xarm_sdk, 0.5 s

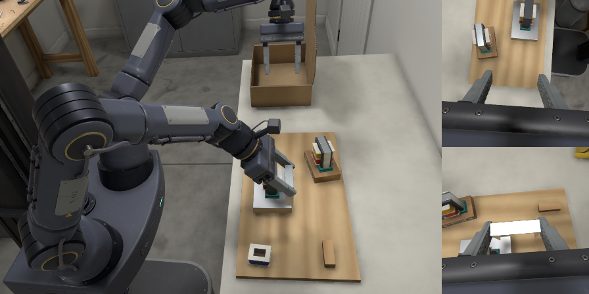R 532 17 173, 66 3 -75, 5 -100 0, 68. L 507 328 266, 3 -47 -88, -100 -5 0, 68. Camera 534 -593 850, -18 71 -68, 98 14 -11
right.set_servo_cartesian([532.1, 17.2, 173.5, -179.8, -41.6, 2.5])
right.set_gripper_position(526)
left.set_servo_cartesian([506.6, 327.5, 265.6, -179.8, -28.0, -87.4])
left.set_gripper_position(528)

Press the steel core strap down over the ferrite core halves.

right.set_servo_cartesian([453.1, 97.0, 178.2, -179.8, -41.4, 2.5])
right.set_gripper_position(422)
left.set_servo_cartesian([506.5, 327.5, 265.7, -179.7, -28.0, -87.4])
